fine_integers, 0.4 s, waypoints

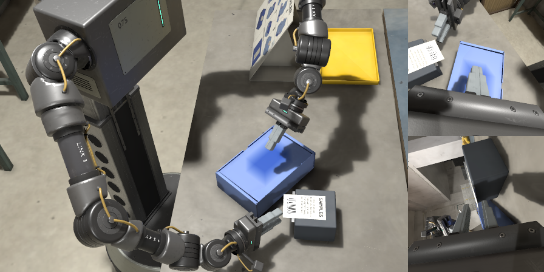R 588 -118 81, 36 92 -13, -5 -12 -99, 25. L 490 33 168, -18 -69 -70, -97 25 0, 0. Base. Camera 933 -772 1259, -43 51 -75, 83 55 -11
58808,-11769,8118,-16825,3192,-2742,2474,48996,3266,16818,15032,-19298,6234,0,0,0,0

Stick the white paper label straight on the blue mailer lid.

59891,-9163,7744,-16896,3289,-2800,2474,49001,3288,16783,15031,-19297,6233,0,1,0,-1
